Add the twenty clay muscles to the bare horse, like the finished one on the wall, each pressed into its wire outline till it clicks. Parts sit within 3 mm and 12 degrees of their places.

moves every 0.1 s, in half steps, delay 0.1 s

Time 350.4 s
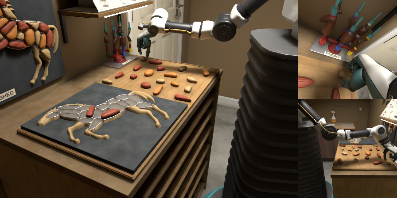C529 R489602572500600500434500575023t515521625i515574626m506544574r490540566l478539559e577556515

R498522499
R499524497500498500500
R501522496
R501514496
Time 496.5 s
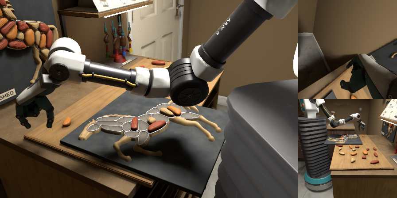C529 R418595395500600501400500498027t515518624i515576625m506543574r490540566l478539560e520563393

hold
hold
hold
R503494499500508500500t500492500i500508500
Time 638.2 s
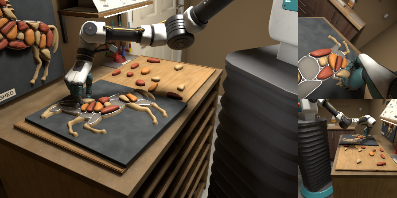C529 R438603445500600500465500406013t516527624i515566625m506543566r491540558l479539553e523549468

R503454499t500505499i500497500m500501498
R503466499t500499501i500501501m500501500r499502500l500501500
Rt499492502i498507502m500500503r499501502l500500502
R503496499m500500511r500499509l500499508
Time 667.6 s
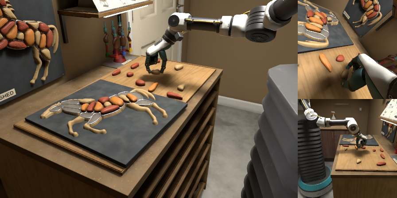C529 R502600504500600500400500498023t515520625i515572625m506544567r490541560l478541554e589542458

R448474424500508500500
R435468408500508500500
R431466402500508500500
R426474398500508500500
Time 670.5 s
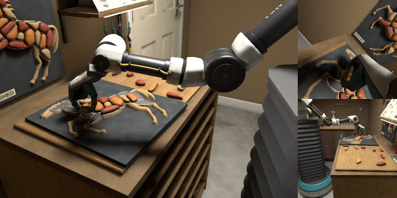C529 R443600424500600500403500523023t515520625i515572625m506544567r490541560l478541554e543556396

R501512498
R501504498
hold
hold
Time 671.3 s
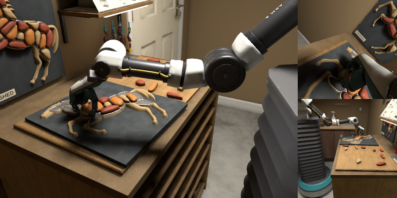C529 R443603425500600500403500524023t515520624i515572625m506544567r490541560l478541554e543556396

Rt500495500i500504500
hold
Ri500502500m500499503r500500502l500500502
Rm500499505r500500503
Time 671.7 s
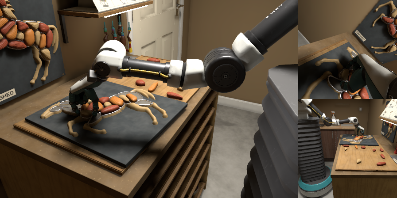C529 R443603425500600500403500524030t515515625i515576625m506544568r490541560l478541555e543556396

R501494496i500501500m500500505r500501503
R501482496i500501500r500500502l500500502
R501470496m500500502r500500502
R503466499t500501500
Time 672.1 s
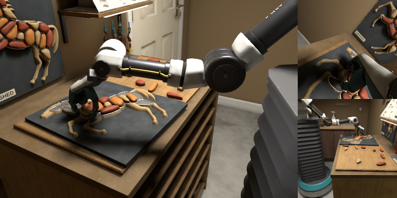C529 R443602425500600500403500524031t515515625i515577625m506544573r490542563l478541557e543556396

R503472499
R503482499r500499501l501499501
R501490498
Rr500499501
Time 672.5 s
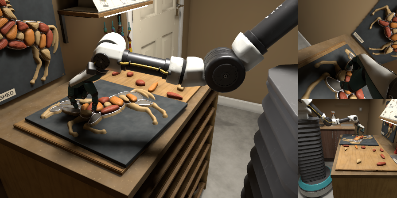C529 R443598425500600500403500524030t515516625i515578625m506543574r490541565l478540558e542556396

Rl500499501
hold
R494496500
R482496502
R471496504
R466496504
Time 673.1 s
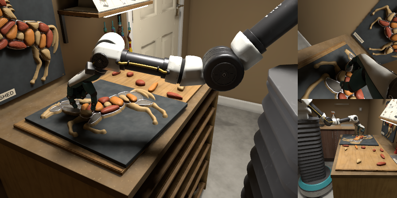C529 R442598425500600500403500524030t515516625i515578625m506543574r490540566l478539560e541555396

R473498504
R484500502
R496508499
R501514496
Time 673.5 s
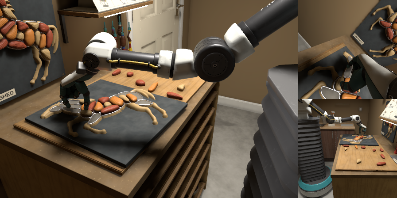C529 R436598426500600500403500524030t515516625i515578625m506543574r490540566l478539560e536549398

R503520497
R503528497
R505532498
R505532498
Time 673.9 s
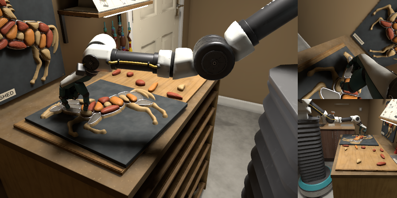C529 R436599426500600500403500524031t515514624i515578625m506543574r490540566l478539560e535548398

R505522498
R506502496t501503500
R506504496
R503520497
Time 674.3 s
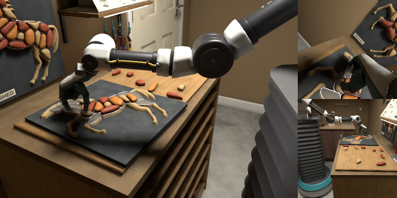C529 R436599426501600499403501524031t515515624i515578625m506543574r490540566l478539560e534548398

R503530497
hold
R508532497t501505501
Rt501505501
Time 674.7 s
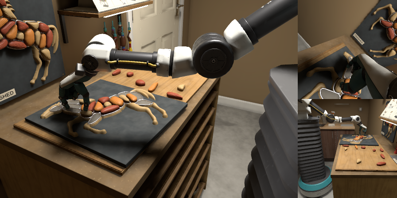C529 R435599426500600500403500524032t515513624i515578625m506543574r490540566l478539560e534547398

R506524496
R506512496
R506500496t501505500
R504490495
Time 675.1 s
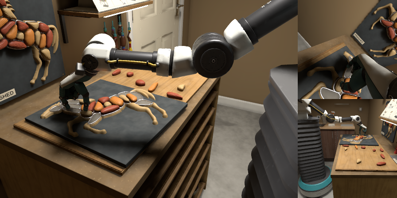C529 R436599426501600499403501524031t515515625i515578625m506543574r490540566l478539560e534547398

R510484495t501504500
R523484492503502503500t500501500
R536492490502504501500t499498500
R540502490t499497500
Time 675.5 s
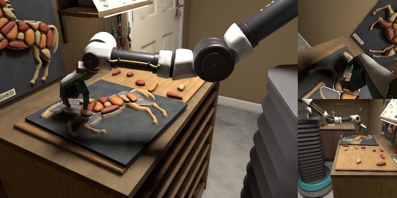C529 R437598426500600500403500524027t516519625i515578625m506543574r490540566l478539560e537550397

R532508495500504500500
R519518496
R508522497t500499500
R503520497
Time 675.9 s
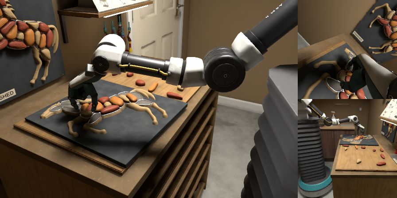C529 R443599425500600500404500527029t515516625i515578625m506543574r490540566l478539560e542556396

R501512496
hold
hold
R503496499
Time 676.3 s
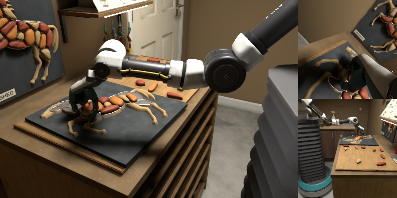C529 R443603425500600500404500527030t515516625i515578625m506543574r490540566l478539560e543556396

hold
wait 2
Rt500505500i500495500
hold
Rt500505500i500495500
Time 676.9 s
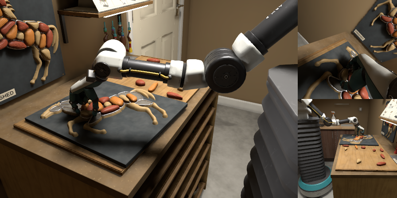C529 R443603425500600500404500527026t515518625i515575625m506543574r490540566l478539560e543556396

Rt500505500i500495500
Rt500502500i500497500
Rt501506499i501493499m500500498r500500498l501501498
Rt501509498i501491498m500500497r500500497
Rm500500497l501501497
R501494498t501510498i501489498m500500497r500500497
R501492498m500500497r500500497l500500498
R501486498m500500497r500500497l500500498
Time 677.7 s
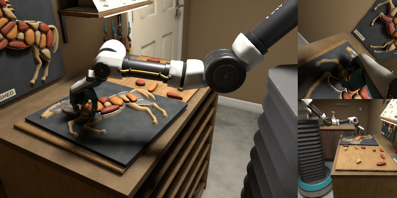C529 R443603425500600500404500527021t515521624i515572625m506543570r490540562l479540557e543556396

R501480498i501490498m500500497r500500497l500500498
R501468498
R503456497t500508499i500495499m500500497r500501498l500501498
R501458496t499496501i499506502m500500504r500500504l500499502
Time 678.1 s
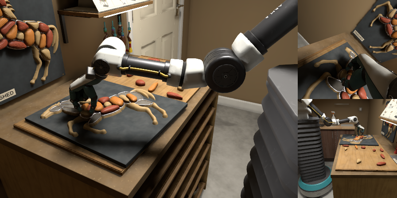C529 R443600425500600500404500527011t516528623i516564624m506543567r490540559l479540554e543556396

R501472496l500499503
hold
Rm500500502r500500502l500500502
Rm500500502r500500502
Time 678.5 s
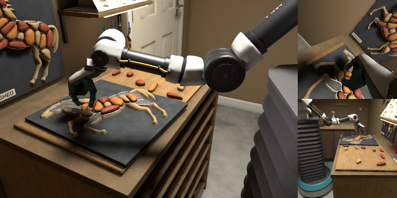C529 R443595425500600500404500527018t515524624i515570626m506543570r490540563l478539557e542556395

Rm500500502r500500502l500500502
Rm500500502r500500502 B501501497
Rm500500502l501500502 B506506487
B513515470
Rm500501502 B522523453
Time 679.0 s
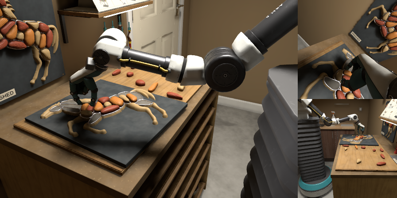C529 R444595427500600500404500529018t515524624i515570626m507543573r490540566l479539559e542556395

B528529440
B532532432
B533533429
B530531434
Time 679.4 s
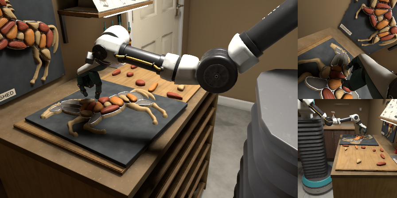C529 R446595441500600500411500545018t515524624i515570626m507544575r490540566l479539560e538556394

B526527443
B519520457
B511511475
hold
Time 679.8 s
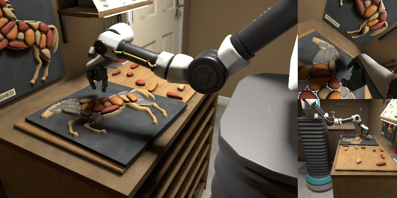C529 R450595454501600500418500558018t515524624i515570626m507544575r490540566l479539560e534556394

hold
hold
hold
hold
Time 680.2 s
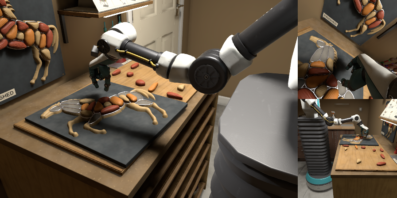C529 R452595455500600500419500558018t515524624i515570626m507544575r490540566l479539560e534556394

hold
hold
hold
hold
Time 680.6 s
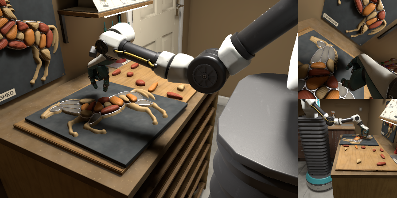C529 R451595455500600500419500558018t515524624i515570626m507544575r490540566l479539560e534556394

hold
hold
R515494501500510500500t500496500i500504500
R531490508500520500500t500487500i500513500
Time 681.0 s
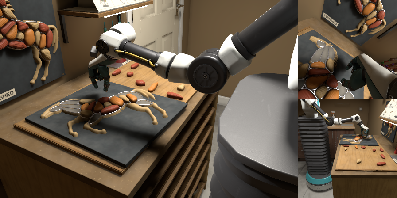C529 R451595455500600500419500559018t515524624i515570626m507544575r490540566l479539560e534556394

R561490519500538500500
R582488525502550501500
R599490532500562500500
R605490534500568500500
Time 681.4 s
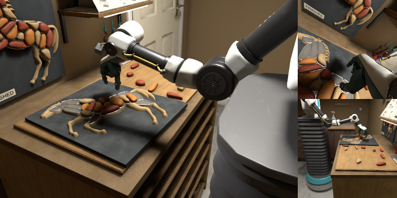C529 R463594459500600500437500577037t515511624i515582626m507544575r490540566l479539560e539560392

R610492538500572500500
R610492536501570498500
R610494536501570498500
R610496536501572498500
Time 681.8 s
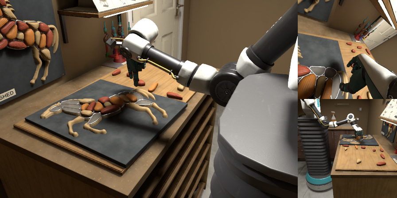C529 R483593467500600500477500597038t515511624i515583626m507544575r490540566l479539560e548565393

R612500537501572498500
R612502537500572500500
R610512536498570499500
R607520535498570499500
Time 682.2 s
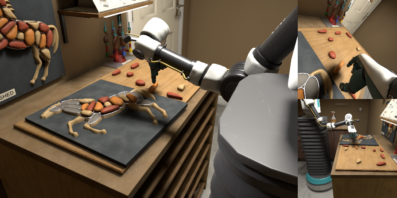C529 R504593474499600500523500597038t515511624i515583626m507544575r490540566l479539560e557567398

R603526533499566497500
R594524530501560498500
R576520525501550498500
R559516519500538500500
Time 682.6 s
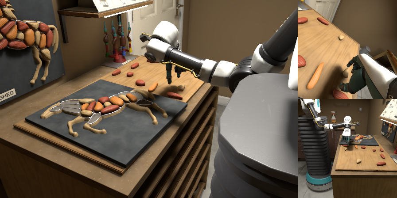C529 R523598481500600500561500579038t515511624i515583626m507544575r490540566l479539560e565566406

R539514511500524500500
R524512505500514500500
R508508501
hold
